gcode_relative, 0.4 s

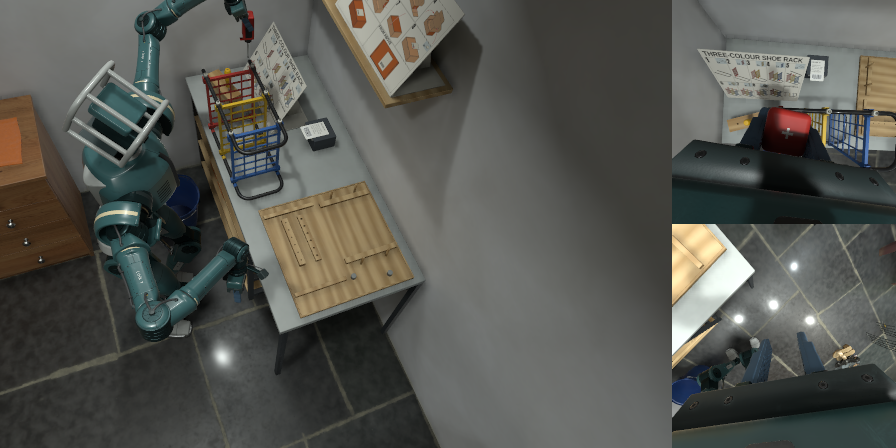R 367 -345 310, 3 -27 -96, -16 -95 26, 36. L 378 635 554, 40 13 -91, 19 -98 -6, 42. Base. Camera 425 -958 1854, 15 49 -86, 99 -6 14

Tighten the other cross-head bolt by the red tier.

T2 G91 G1 X13.6 Y2.3 Z-9.4 A-2.2 B0.4 C-3.7 S32.0
